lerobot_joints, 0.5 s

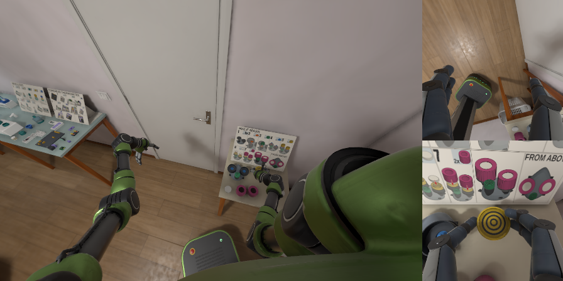R joints 51 -7 81 56 -62 27, 441 -497 901, 57 -43 -70, -50 -86 12, 49, tips 0 -34 146, 12 29 146, -12 35 147. L joints 6 35 55 38 -71 110, 717 221 1031, 5 0 -100, 55 -84 3, 126, tips 0 75 145, 12 -74 147, -12 -74 147. Torso joints 833. Base. Camera 106 -24 1833, 59 -19 -79, -30 -95 0
{"right_j1.pos": 50.8, "right_j2.pos": -7.0, "right_j3.pos": 80.6, "right_j4.pos": 55.5, "right_j5.pos": -62.0, "right_j6.pos": 27.2, "right_grip.pos": 39, "right_thumb_x.pos": 0.0, "right_thumb_y.pos": -34.0, "right_thumb_z.pos": 145.6, "right_index_x.pos": 11.5, "right_index_y.pos": 29.1, "right_index_z.pos": 146.1, "right_middle_x.pos": -11.5, "right_middle_y.pos": 35.3, "right_middle_z.pos": 146.7, "left_j1.pos": 5.9, "left_j2.pos": 34.9, "left_j3.pos": 55.3, "left_j4.pos": 37.6, "left_j5.pos": -70.9, "left_j6.pos": 110.0, "left_grip.pos": 100, "left_thumb_x.pos": 0.0, "left_thumb_y.pos": 75.2, "left_thumb_z.pos": 145.4, "left_index_x.pos": 11.5, "left_index_y.pos": -74.1, "left_index_z.pos": 146.5, "left_middle_x.pos": -11.5, "left_middle_y.pos": -74.1, "left_middle_z.pos": 146.5, "t1.pos": 833.4, "forward.pos": 0.0, "left.pos": 0.0, "turn_left.pos": 0.0}

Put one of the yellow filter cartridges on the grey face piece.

{"right_j1.pos": 41.1, "right_j2.pos": -8.8, "right_j3.pos": 85.6, "right_j4.pos": 54.6, "right_j5.pos": -70.9, "right_j6.pos": 24.4, "right_grip.pos": 27, "right_thumb_x.pos": 0.0, "right_thumb_y.pos": -29.9, "right_thumb_z.pos": 145.2, "right_index_x.pos": 11.5, "right_index_y.pos": 28.1, "right_index_z.pos": 146.1, "right_middle_x.pos": -11.5, "right_middle_y.pos": 28.3, "right_middle_z.pos": 145.7, "left_j1.pos": 5.9, "left_j2.pos": 34.9, "left_j3.pos": 55.3, "left_j4.pos": 37.6, "left_j5.pos": -70.9, "left_j6.pos": 110.0, "left_grip.pos": 100, "left_thumb_x.pos": 0.0, "left_thumb_y.pos": 75.2, "left_thumb_z.pos": 145.4, "left_index_x.pos": 11.5, "left_index_y.pos": -74.1, "left_index_z.pos": 146.5, "left_middle_x.pos": -11.5, "left_middle_y.pos": -74.1, "left_middle_z.pos": 146.5, "t1.pos": 833.4, "forward.pos": 0.0, "left.pos": 0.0, "turn_left.pos": 0.0}
